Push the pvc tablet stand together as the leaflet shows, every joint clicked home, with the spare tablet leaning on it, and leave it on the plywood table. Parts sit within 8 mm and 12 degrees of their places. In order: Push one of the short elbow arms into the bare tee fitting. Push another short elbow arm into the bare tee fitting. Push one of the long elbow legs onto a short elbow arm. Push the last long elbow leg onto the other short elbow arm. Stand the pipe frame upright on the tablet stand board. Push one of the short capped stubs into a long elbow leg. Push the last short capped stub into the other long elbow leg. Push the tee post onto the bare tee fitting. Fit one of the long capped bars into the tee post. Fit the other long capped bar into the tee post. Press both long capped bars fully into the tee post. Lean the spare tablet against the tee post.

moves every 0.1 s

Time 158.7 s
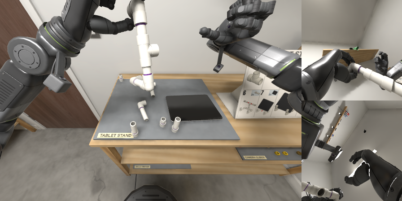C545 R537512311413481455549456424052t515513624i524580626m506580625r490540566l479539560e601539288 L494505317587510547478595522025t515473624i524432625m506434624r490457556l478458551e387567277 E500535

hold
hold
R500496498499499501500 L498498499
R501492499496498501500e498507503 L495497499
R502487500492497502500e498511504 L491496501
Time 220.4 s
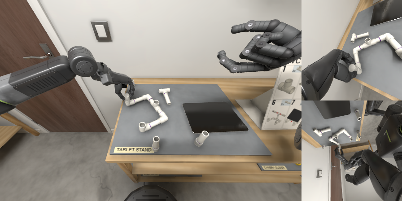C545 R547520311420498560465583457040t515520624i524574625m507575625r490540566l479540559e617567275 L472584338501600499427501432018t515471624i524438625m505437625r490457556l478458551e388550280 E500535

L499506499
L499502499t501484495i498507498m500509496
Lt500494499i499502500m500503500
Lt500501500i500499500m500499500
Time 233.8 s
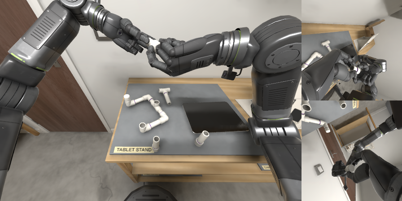C545 R506525320435484575430551450018t515530624i524564625m506563625r490541558l479541552e598577288 L500523327568514428445445438012t514468624i523441625m506440625r490457556l478458551e410544294 E500535

Rt503520493i498489496r499501499l500501499
R501499499l500501499
Rt503519494i498489497r500501499
Rt503520493r500501499
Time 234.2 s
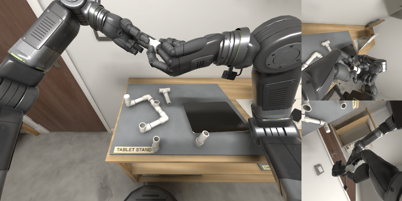C545 R506525320435484575430551450019t515530624i524564625m506563625r490542556l478542551e599577288 L500523327568514428445445438012t514468624i523441626m506440625r490457556l478458551e410544294 E500535

hold
hold
Lt501492498i499505499m500504499
Rt502519494m500491496r500501500 Lt500501500i500501500m500501500
Li500499500m500499500
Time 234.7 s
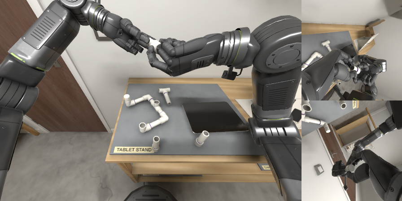C545 R506525320435484575430551450018t515530624i524564625m506563625r490542556l478542551e599577288 L500523327568514428445445438014t515469624i524440626m505440626r490457556l478458551e410544294 E500535

Lt500501500i500499500m500498500
Lt500501500i500498500m500498500
Lt500503500i500497500m500497500
Rt502519494m500492497 Lt500508500i500490499m500491500r500502503l500502503
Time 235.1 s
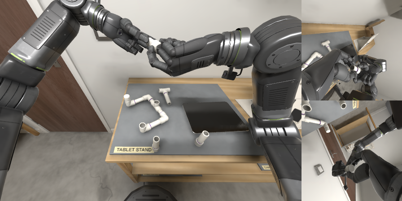C545 R506525320435484575430551450019t515529624i524564625m506563625r490543556l478542551e599578288 L500523327568514428445445438020t514472624i524437626m506436626r490457556l478458551e410544294 E500535

Lt500510500i500486499m500488500r500503504l500501503
Li500490500r500502506l501502506
Li500496500m501496500l500500503
Ll500500503
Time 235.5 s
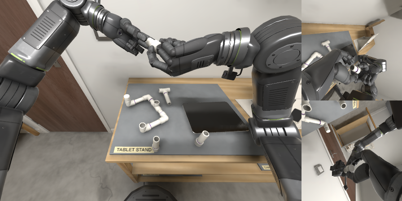C545 R506525320436484575430551450019t515529624i524564625m506563625r490543556l478542551e599578288 L500523327568514428445445438040t514481624i524426625m506426626r490460563l478460557e410544294 E500535

Lr500500502l500500502
R499499498499500500500 L498499500t501500500r500500502
R499499497497501499500 L496498502r500500502
R498499496493502497500 L493497506r500500502l501500501
R496499494489502494500 L489497510
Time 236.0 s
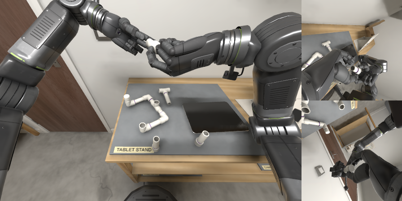C545 R506525320436488576430550449019t515529624i524564625m506563625r490543556l478542551e598575288 L498523328568514428445445438040t515481624i524426625m506426626r490460565l478460558e410544294 E500535

R495500492486503492500 L484495511l500501501
R494500491484503491500 L480493509l500501501
R494500491482504491500 L476489501
R494500491482504491500 L472485490
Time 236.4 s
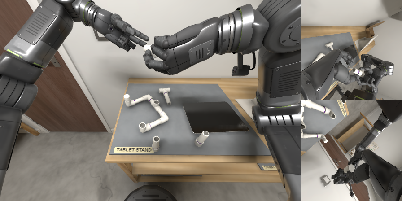C545 R504527317439512579433546441019t515529624i524564625m506563625r490543556l478542551e596565292 L491521332568514428445445438040t515481624i524426625m506426626r490460566l479461560e409543294 E500535

R494499491482504491500 L473484484e481495488
R494499492483504490500 L479487485
R494500492483504490500 L488492490
R495501493482504491500
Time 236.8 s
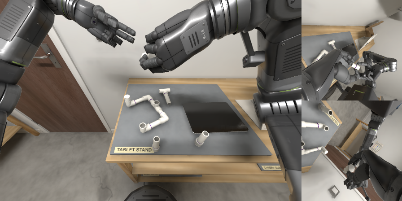C545 R502528315447538576435539435019t515529624i524564625m506563625r490543556l478542551e591554296 L483517328568514428445445437040t515481624i524426625m506426626r490460566l479461560e404542290 E500535

R495501493482503491500 L500498498
R494502493482503491500
R494505493483504491500
R494511493483504491500
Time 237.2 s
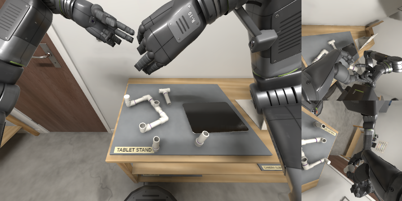C545 R500531312457562565436530429019t515529624i524564625m506563625r490543556l478542551e585547297 L482516327568514428445445438040t515481624i524426625m506426626r490460566l479461560e403542290 E500535

R494518493483504491500 L500499499
R494524493482504491500
R494527494482504491500
R494528494483504491500
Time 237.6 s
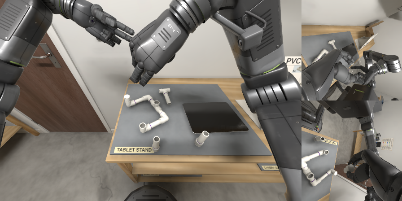C545 R498541309469581550435520426019t515529624i524564625m506563625r490543556l478542551e580547299 L482516327568514428445445438040t515481624i524426625m506426626r490460566l479461560e403542290 E500535

R494528494483504491500
R494529493483504491500
R494529494482503491500
R494530494482503491500
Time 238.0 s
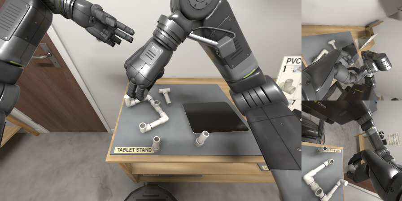C545 R495553306482594530434511426019t515529624i524564625m506563625r490543556l478542551e575552301 L482516327568514428445445438040t515481624i524426625m506426626r490460566l479461560e403542290 E500535

R494530494482504491500
R495530494483504491500e491513502
R495529495484503492500
R496528496487503493500e495513501
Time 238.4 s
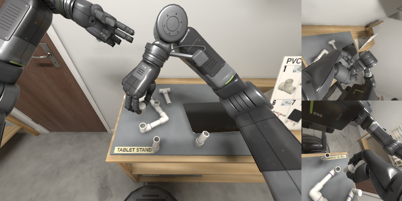C545 R493565303495600507431502428019t515529624i524564625m506563625r490543556l478542551e571558301 L482516327568514428445445438040t515481624i524426625m506426626r490460566l479461560e403542290 E500535

R497527496490502495500e500508500
R499525497495502497500e505505499
R500520498498501499500e505506498
R501514499
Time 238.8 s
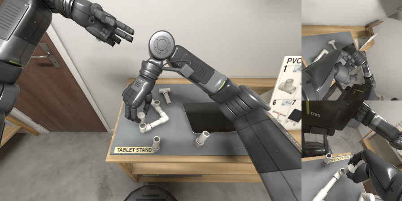C545 R493575302501600497429499430019t515529624i524564625m506563625r490543556l478542551e572561301 L482516327568514428445445438040t515481624i524426625m506426626r490460566l479461560e403541290 E500535

R501507500
hold
hold
hold
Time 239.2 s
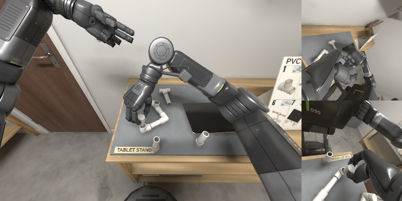C545 R493578302501600497429498430019t515529624i524564625m506563625r490543556l478542551e573562301 L482516327568514428445445438040t515481624i524426625m506426626r490460566l479461560e403542290 E500535

Rt503519494i498488496
hold
hold
L502499499
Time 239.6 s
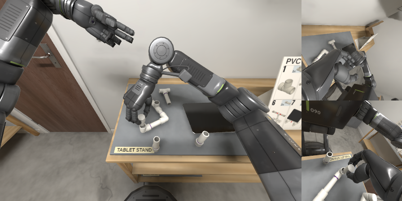C545 R493578302501600497429498430019t515529624i524563625m506563625r490543556l478542551e573562301 L482516327568514428445445438040t515481624i524426625m506426626r490460566l479461560e403542290 E500535

R502499499
L502498498
L502498498
hold
L501499499
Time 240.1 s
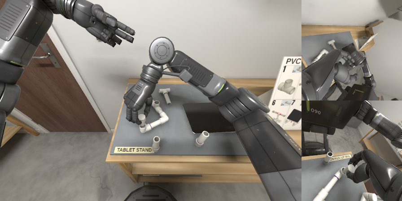C545 R493578302501600497429498430019t515529624i524563625m506563625r490543556l478542551e573562301 L483516327568514428445445438040t515481624i524426625m506426626r490460566l479461560e403542290 E500535

hold
R501500498500500502500
R502502497501500503500
R503504497502500504500
R503504497502500504500
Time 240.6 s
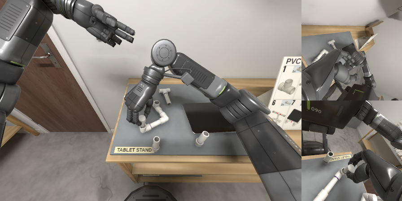C545 R493579302498600498429497429019t515529624i524563625m506563625r490543556l478542551e575564300 L482516327568514428445445438040t515481624i524426625m506426626r490460566l479461560e404542290 E500535

R502504498
R502504499
R501505499
R501505499
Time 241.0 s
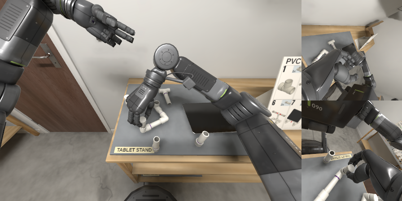C545 R493581302495600499429496430019t515529624i524563625m506563625r490543556l478542551e576566300 L482516327568514428445445438040t515481624i524426625m506426626r490460566l479461560e404542290 E500535

R500506499
R500506499m500493498
R501505499
R501502499
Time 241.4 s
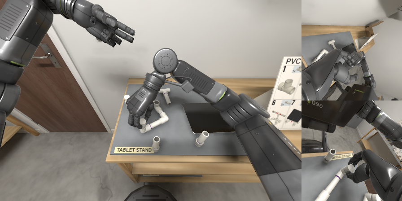C545 R493584301495600499429496429019t515529624i524564625m507563625r490543556l478542551e576568300 L482516327568514428445445438040t515481624i524426625m506426626r490460566l479461560e404542290 E500535

R501501499
hold
R501499499t502518494
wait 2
R500501499501500500500
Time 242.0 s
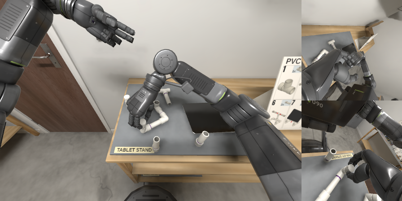C545 R493584301495600499429496429019t515529624i524563625m507563625r490543556l478542551e577568299 L482516327568514428445445438040t515481624i524426625m506426626r490460566l479461560e404542290 E500535

R500503498
R500506498
R501507499
R501508499
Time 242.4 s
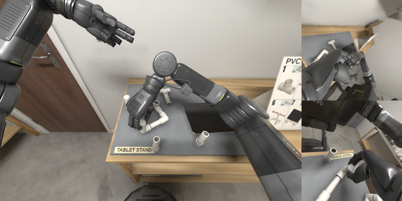C545 R493586301495600500429497429019t515529624i524563625m507563625r490543556l478542551e577569299 L482516327568514428445445438040t515481624i524426625m506426626r490460566l479461560e404542290 E500535

R501511499
R501512500500500499500t502519494i498487496m499492497
R502512501t502520493i498489496m499489495
R503512501t503522493i498487496m499488495
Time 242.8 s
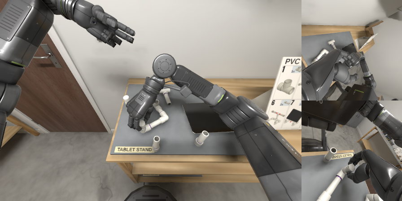C545 R493587302495600500429497429018t515531623i524564625m506563625r490543556l478542551e577570300 L482516328568514428445445438040t515481624i524426625m506426626r490460566l479461560e404542291 E500535

R503510500t503523492m500488495
R503506500t504526490i498485495m500486494
R503501500
R503497500i497485495
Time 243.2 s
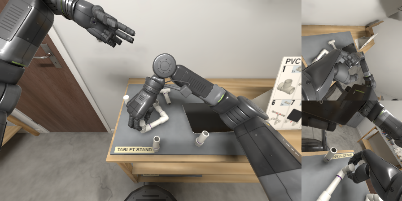C545 R493587302495600500429497429018t515531623i525564625m507563625r490543556l478542551e577569300 L483517328568513428445445438040t515481624i524426625m506426626r490460566l479461560e404542291 E500535

R502494499m499487494
R501493498t503525491i497487496m499488495
R500492498t503523491i498488496m499489495
R501494499t503523492m499490496
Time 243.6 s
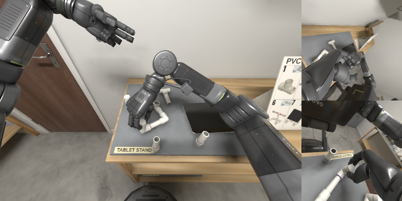C545 R493585301496600500429497429018t515529624i524563625m506562624r490543556l478542551e576568299 L482516327568514428445445438040t515481624i524426625m506426626r490460566l479461560e403542290 E500535

R501495499t502522493i498489497
Ri498490497m500491497
Rt502522493m500492497
Rt502520493
Rt502519494i499491498m500492497
Rt502518494i499492498m500493497
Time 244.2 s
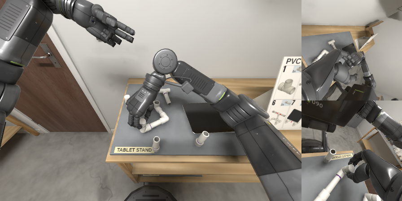C545 R493584301496600500429497429019t515529624i524563625m506562625r490543556l478542551e576568300 L482516327568514428445445438040t515481624i524426625m506426626r490460566l479461560e403542290 E500535

R501500499
R501503499
R501504499t501518494
hold
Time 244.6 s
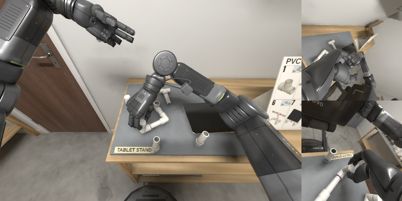C545 R493585301496600500429497429019t515529624i524564625m506562625r490543556l478542551e576569299 L482516327568514428445445438040t515481624i524426625m506426626r490460566l479461560e403542290 E500535

Rt500509498i499496499m500496499
Rt501500500i500499500m500499500
Rt500499500i500501500m500501500
Rt500499500i500502500m500502500
Rt500499500i500503500m500503500
Rt500498500i500503500m500503500
Rt500492500i500508500m500509500r500499502l500499503
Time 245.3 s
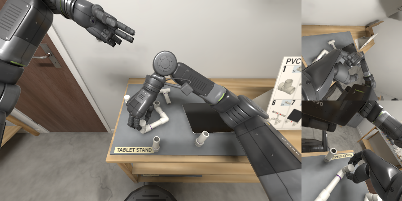C545 R493585301496600500429497429024t515527624i524567626m506565625r490543556l478542551e576569299 L482516327568514428445445438040t515481624i524426625m506426626r490460566l479461560e404542290 E500535

Rt500491500i500509500m500510500r500498506
Rm500508500r500499505l501498506
Rl500499503
Rr500500502l500500503
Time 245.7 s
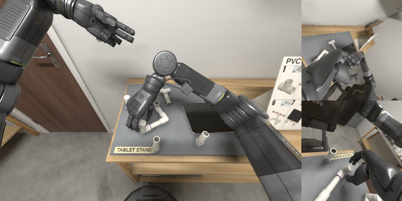C545 R493585301496600500429497429043t515518624i524576626m506576625r490542562l478540556e576569299 L483516327568514428445445438040t515481624i524426625m506426626r490460566l479461560e404542290 E500535

Rr500500502l500500502
R501498499r500500502
R501495499r500500502
R501488499l501500501e500491502
R501481499r500499501
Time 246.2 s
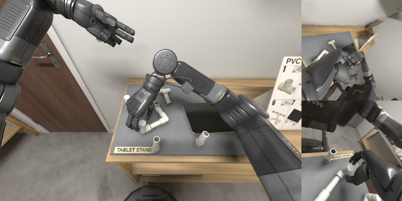C545 R493583301496600500429497429044t515517624i524576626m506576625r490541565l478540558e576567300 L482516327568514428445445438040t515481624i524426625m506426626r490460566l479461560e403542290 E500535

R502477499501501500500r500499501
R502477499500503500500r500499501l500499501
R504482499500508500500
R505488500500513500500
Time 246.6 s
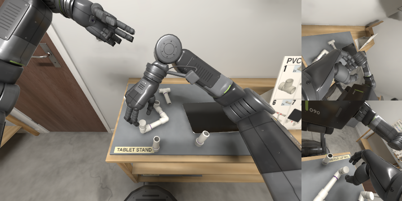C545 R494575301496600500426497433044t515517624i524576626m506576625r490540566l479539560e577562300 L482516327568514428445445438040t515481624i524426625m506426626r490460566l479461560e404541290 E500535

R506494501500517500500t500502500i500498500m500499500
R507497502500519501500t501507499i499496499m500497499r500500499l500501499
R507497501500520501500t500502500i500498500m500499500r499500500l500501500
R507497501499521501500r500500501e521496493
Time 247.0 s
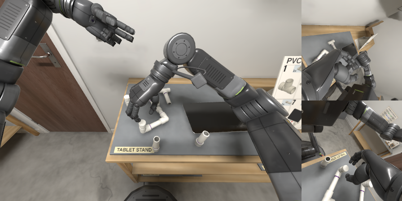C545 R496573302496600501412497454037t515521624i524573625m506574625r490540565l478539559e584561298 L482516327568514428445445438040t515481624i524426625m506426626r490460566l479461560e403541290 E500535

R506497501499521500500i500501500r500500501
R506498501500521500500l501499500
R506497501500520500500
R507497501500521501500
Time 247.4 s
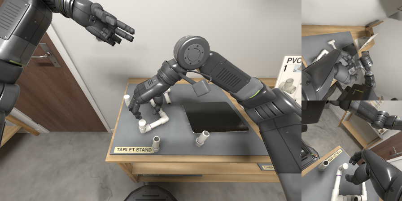C545 R498573303496600502402497481040t515520624i524574625m506575625r490540566l479539560e591559295 L482516327568514428445445438040t515481624i524426625m506426626r490460566l479461560e403541290 E500535

R506498501500521501500
R506498501500520500500
R506497501499520500500
R506497501499520500500
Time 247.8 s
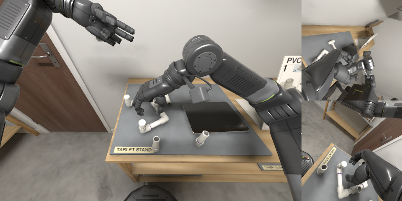C545 R500572304496600502401496509040t515520624i524574625m506575625r490540566l479539560e596557293 L482516327568514428445445438040t515481624i524426625m506426626r490460566l479461560e403541290 E500535

R506498501500521500500
R506498501500521500500
R506497501500521500500
R506497501500520500500e506489496
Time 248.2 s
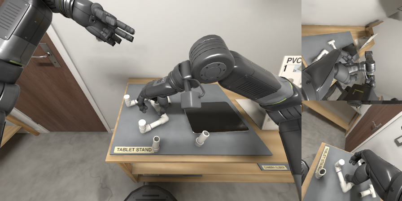C545 R503571305497600503407496537040t515520624i524574625m506575625r490540566l479539560e599553291 L482516327568514428445445438040t515481624i524426625m506426626r490460566l479461560e403541290 E500535

R506497501500520501500e505488496
R506497501500521501500
R506498501499521500500
R506497501499521500500
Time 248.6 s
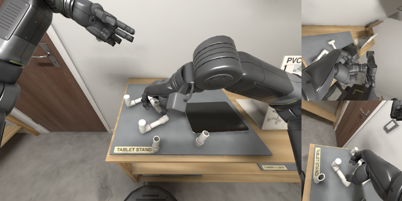C545 R505571306497600503422496562040t515520624i524574625m506575625r490540566l479539560e601549290 L482516327568514428445445438040t515481624i524426625m506426626r490460566l479461560e403541290 E500535

R505498501500516500500
hold
R501499499
hold
R500499499500500500500
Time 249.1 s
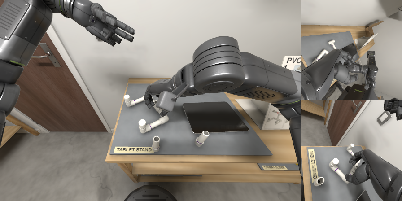C545 R506570306497600503431496573040t515520624i524574625m506575625r490540566l479539560e600547290 L482516327568514428445445438040t515481624i524426625m506426626r490460566l479461560e403541290 E500535

R501499499500502500500
R503498500500508500500
R504498500500515500500
R505498502500520500500
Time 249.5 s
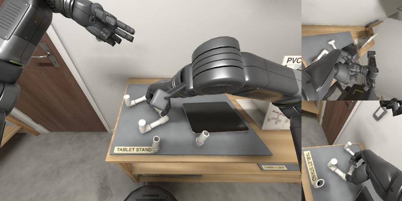C545 R507570306497600503442496581040t515520624i524574625m506575625r490540566l479539560e599545290 L482516327568514428445445438040t515481624i524426625m506426626r490460566l479461560e403541290 E500535

R506499504499521500500
R506500508499521500500
R506502511500520500500
R506504514500520500500
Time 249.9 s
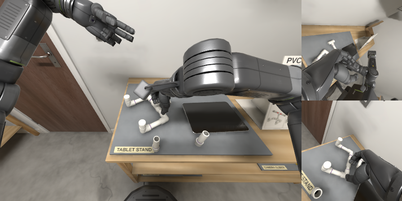C545 R510571310498600503467497595040t515520624i524574625m506575625r490540566l479539560e596542292 L482516327568514428445445438040t515481624i524426625m506426626r490460566l479461560e403541290 E500535

R506505515500521500500
R506505516500521500500
R505505516500520500500e489494504
R506505517500520500500e491486501
